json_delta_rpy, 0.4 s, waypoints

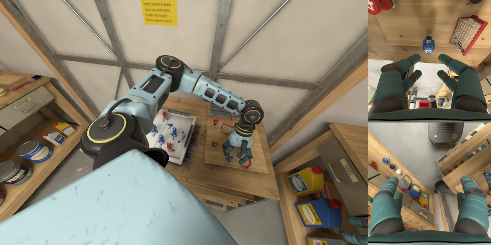R 358 -202 289, 0 0 -100, 0 100 0, 112, tips 19 -66 131, 19 66 131, -19 66 131, -19 -66 131. L 407 115 98, -22 -22 -95, 71 -71 0, 32, tips 19 24 131, 19 -24 131, -19 -24 131, -19 24 131. Base. Head 53 50. Camera 99 62 602, 38 52 -77, 80 -60 0

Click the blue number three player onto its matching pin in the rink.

{"right": {"position": {"x": -0.2, "y": 0.0, "z": 0.0}}, "left": {"position": {"x": -0.5, "y": 4.2, "z": -34.7}, "rotation": {"roll": 0.0, "pitch": 0.1, "yaw": -2.0}, "grip": 0.28, "thumb": {"thumb_x": 0.0, "thumb_y": -0.4, "thumb_z": -0.2}, "index": {"index_x": 0.0, "index_y": 0.1, "index_z": 0.1}, "middle": {"middle_x": 0.0, "middle_y": 0.2, "middle_z": -0.2}, "ring": {"ring_x": 0.0, "ring_y": -0.2, "ring_z": -0.2}}, "head": {"pan": -0.2, "tilt": 0.0}}
